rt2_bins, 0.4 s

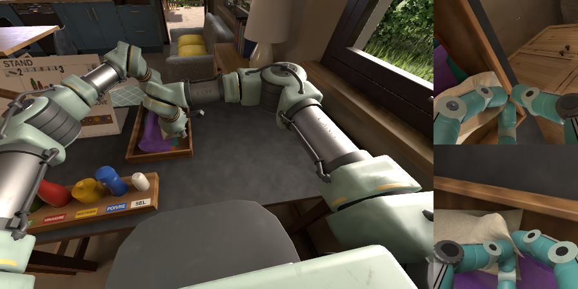R 577 55 52, 47 -2 -88, -78 45 -43, 0, tips 0 -1 139, 10 8 148, -7 5 146. L 785 122 102, 57 -15 -80, 82 10 57, 5, tips 0 15 147, 8 -3 146, -8 -3 146. Base. Head -10 48. Camera 105 -13 477, 65 -12 -75, -17 -98 0

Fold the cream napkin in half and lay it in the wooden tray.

0 132 126 129 131 128 126 255 128 128 128 128 128 128 128 128 128 130 119 137 128 128 128 255 128 128 128 128 128 128 128 128 128 128 128 128 128 128
